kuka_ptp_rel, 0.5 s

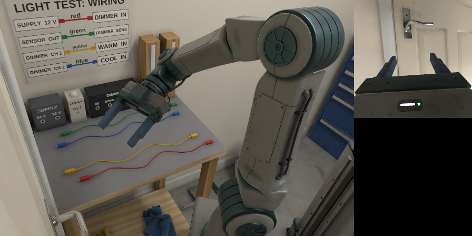R joints -12 -3 -56 129 57 87 49, 374 -55 1177, 39 81 -43, -90 43 -1, 82. Torso joints 522. Base. Camera 183 407 1616, 10 -78 -62, -98 -19 8

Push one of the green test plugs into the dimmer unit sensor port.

PTP_REL {A1 3.64, A2 8.84, A3 -1.21, A4 -4.07, A5 -14.39, A6 -16.83, A7 -21.18}
GRIP(63.0)
